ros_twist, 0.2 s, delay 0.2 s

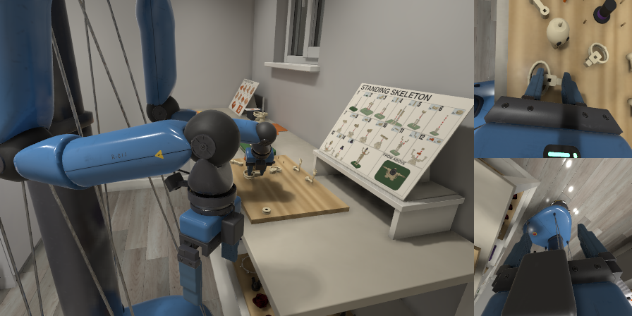R 306 -235 138, -1 0 -100, -38 -92 0, 94. L 343 387 52, -13 56 -82, 98 22 -1, 37. Base. Camera 381 -577 466, -11 93 -35, 99 12 2

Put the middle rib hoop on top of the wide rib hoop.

right_twist: {linear: {x: 0.000, y: 0.000, z: 0.000}, angular: {x: 0.00, y: 0.00, z: 0.00}}
right_gripper: {position: 0.094}
left_twist: {linear: {x: 0.098, y: 0.163, z: 0.107}, angular: {x: -0.04, y: -0.01, z: 0.07}}
left_gripper: {position: 0.000}
cmd_vel: {linear: {x: 0.000, y: 0.000}, angular: {z: 0.00}}
